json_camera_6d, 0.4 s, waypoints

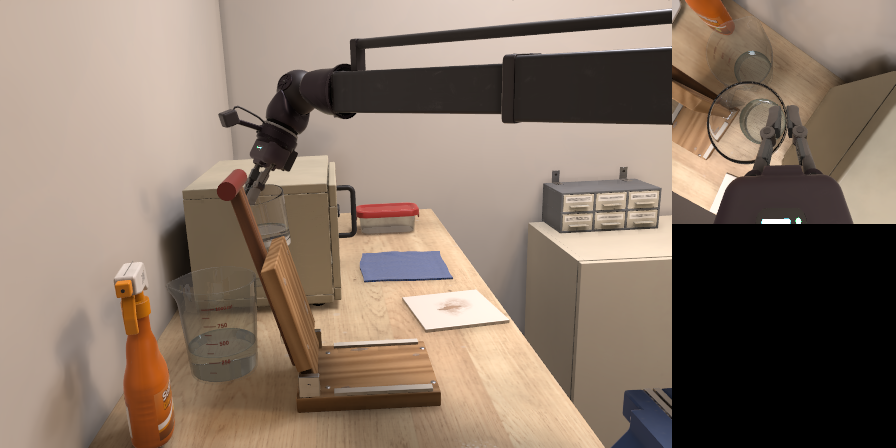R -144 -41 959, -42 90 -6, -60 -23 77, 6. Camera 434, -5 -97 -25
{"arm": {"position": [-0.144, -0.041, 0.959], "rotation": [-0.680, -0.360, -0.639, -0.599, -0.231, 0.767], "gripper": 0.006}}

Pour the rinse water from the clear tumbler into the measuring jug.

{"arm": {"position": [-0.175, -0.028, 0.951], "rotation": [-0.519, -0.232, -0.823, -0.806, -0.189, 0.561], "gripper": 0.000}}
